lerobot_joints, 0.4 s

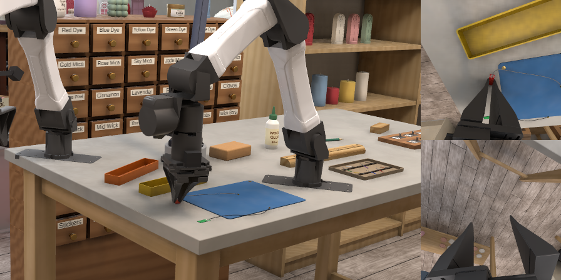R joints 0 28 72 83 90 2, 400 -296 115, -4 0 -100, 3 100 0, 75. L joints 38 22 104 54 90 70, 302 61 12, 0 0 -100, -53 85 -1, 9. Camera 1592 392 432, -95 -20 -22, -22 98 5
{"right_j1.pos": 0.3, "right_j2.pos": 27.6, "right_j3.pos": 72.0, "right_j4.pos": 82.9, "right_j5.pos": 89.7, "right_j6.pos": 2.1, "right_grip.pos": 100, "left_j1.pos": 37.6, "left_j2.pos": 21.6, "left_j3.pos": 104.0, "left_j4.pos": 54.0, "left_j5.pos": 90.0, "left_j6.pos": 69.7, "left_grip.pos": 12}

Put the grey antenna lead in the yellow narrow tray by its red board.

{"right_j1.pos": 0.3, "right_j2.pos": 27.6, "right_j3.pos": 72.0, "right_j4.pos": 82.9, "right_j5.pos": 89.7, "right_j6.pos": 2.1, "right_grip.pos": 100, "left_j1.pos": 38.2, "left_j2.pos": 19.2, "left_j3.pos": 98.9, "left_j4.pos": 62.9, "left_j5.pos": 90.0, "left_j6.pos": 70.1, "left_grip.pos": 7}
